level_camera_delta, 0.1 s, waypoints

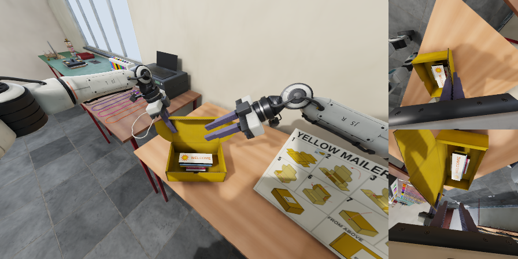R 52 317 335, -78 60 14, -7 13 -99, 36. L -92 403 444, 36 93 -3, 1 3 100, 2. Base. Camera 573, 0 67 74, 100 0 0

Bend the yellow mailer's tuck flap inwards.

R548498500499500500500 L500501500499500501498 B500500500
